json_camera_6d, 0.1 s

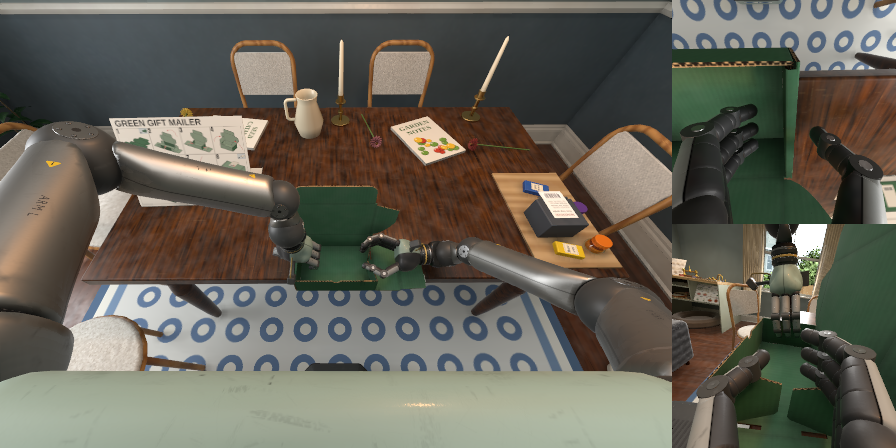R 89 93 727, -100 3 -3, -4 -92 38, 35, tips 0 -26 144, 23 28 146, 0 27 146, -23 26 146. L -109 100 753, -2 38 93, -100 -9 1, 59, tips 0 39 145, 23 -38 146, 0 -37 147, -23 -38 147. Base. Head 0 55. Camera 1498, 0 -57 -82
{"right": {"position": [0.089, 0.093, 0.727], "rotation": [0.016, -0.381, -0.924, -0.044, -0.924, 0.380], "gripper": 0.035, "thumb": [0.000, -0.026, 0.144], "index": [0.023, 0.028, 0.146], "middle": [0.000, 0.027, 0.146], "ring": [-0.023, 0.026, 0.146]}, "left": {"position": [-0.109, 0.100, 0.753], "rotation": [-0.091, 0.922, -0.377, -0.996, -0.093, 0.011], "gripper": 0.059, "thumb": [0.000, 0.039, 0.145], "index": [0.023, -0.038, 0.146], "middle": [0.000, -0.037, 0.147], "ring": [-0.023, -0.038, 0.147]}, "base": [0.000, 0.000, 0.000], "head": [0.001, 0.960]}

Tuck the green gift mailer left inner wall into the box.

{"right": {"position": [0.091, 0.098, 0.733], "rotation": [0.017, -0.393, -0.919, -0.041, -0.919, 0.393], "gripper": 0.038, "thumb": [0.000, -0.029, 0.145], "index": [0.023, 0.027, 0.146], "middle": [0.000, 0.027, 0.146], "ring": [-0.023, 0.027, 0.146]}, "left": {"position": [-0.106, 0.104, 0.757], "rotation": [-0.048, 0.862, -0.504, -0.999, -0.049, 0.012], "gripper": 0.060, "thumb": [0.000, 0.040, 0.145], "index": [0.023, -0.039, 0.146], "middle": [0.000, -0.038, 0.147], "ring": [-0.023, -0.038, 0.147]}, "base": [0.000, 0.000, 0.000], "head": [0.002, 0.959]}
